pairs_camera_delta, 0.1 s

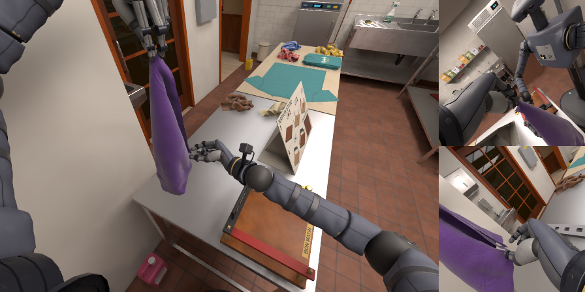R -82 21 575, -98 9 16, 5 -70 71, 8, tips 15 30 125, 15 63 126, 6 44 74, -10 40 66, -22 39 60. L -125 -182 341, 25 81 53, -75 -19 64, 0, tips 13 -41 125, 24 -48 125, 6 -51 126, -10 -43 56, -22 -42 51. Base. Head 14 45. Camera 695, 0 -71 -71

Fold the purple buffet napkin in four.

R: position x=-6 y=+1 z=+1 thumb thumb_x=+0 thumb_y=+0 thumb_z=+0 index index_x=+0 index_y=+0 index_z=+0 middle middle_x=+0 middle_y=+0 middle_z=+0 ring ring_x=+0 ring_y=+0 ring_z=+0 little little_x=+0 little_y=+0 little_z=+0 | L: position x=+0 y=+0 z=+0 rotation rx=-0.1 ry=+0.0 rz=+0.0 thumb thumb_x=+4 thumb_y=-13 thumb_z=-4 index index_x=-2 index_y=+5 index_z=-2 middle middle_x=-1 middle_y=+7 middle_z=-3 ring ring_x=+0 ring_y=+0 ring_z=+0 little little_x=+0 little_y=+0 little_z=+0 | base forward=+0 left=+0 turn_left=+0.0
